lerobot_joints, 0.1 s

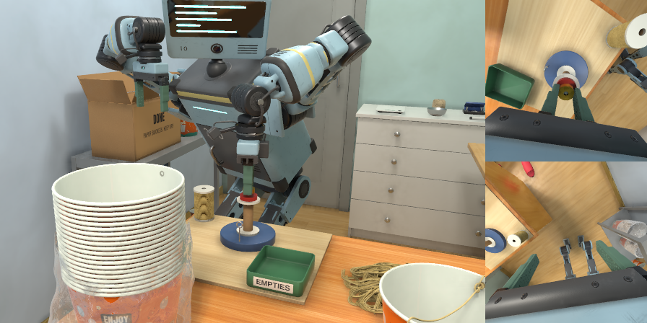R joints 153 7 -83 87 118 -101 84, 431 29 294, 0 0 -100, 0 -100 0, 110. L joints 20 133 0 112 126 -61 147, 440 428 144, 1 0 -100, -79 -62 0, 27. Torso joints 293. Base. Camera 1157 1096 485, -69 -67 -27, -70 72 2
{"right_j1.pos": 152.8, "right_j2.pos": 7.5, "right_j3.pos": -83.4, "right_j4.pos": 87.2, "right_j5.pos": 118.3, "right_j6.pos": -100.7, "right_j7.pos": 84.0, "right_grip.pos": 100, "left_j1.pos": 20.2, "left_j2.pos": 133.1, "left_j3.pos": 0.4, "left_j4.pos": 112.5, "left_j5.pos": 126.2, "left_j6.pos": -61.5, "left_j7.pos": 146.8, "left_grip.pos": 24, "t1.pos": 293.4, "forward.pos": 0.0, "left.pos": 0.0, "turn_left.pos": 0.0}

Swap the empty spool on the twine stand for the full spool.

{"right_j1.pos": 152.8, "right_j2.pos": 7.5, "right_j3.pos": -83.4, "right_j4.pos": 87.2, "right_j5.pos": 118.3, "right_j6.pos": -100.7, "right_j7.pos": 84.0, "right_grip.pos": 100, "left_j1.pos": 20.1, "left_j2.pos": 134.4, "left_j3.pos": -0.6, "left_j4.pos": 112.3, "left_j5.pos": 127.5, "left_j6.pos": -60.4, "left_j7.pos": 153.3, "left_grip.pos": 38, "t1.pos": 293.4, "forward.pos": 0.0, "left.pos": 0.0, "turn_left.pos": 0.0}
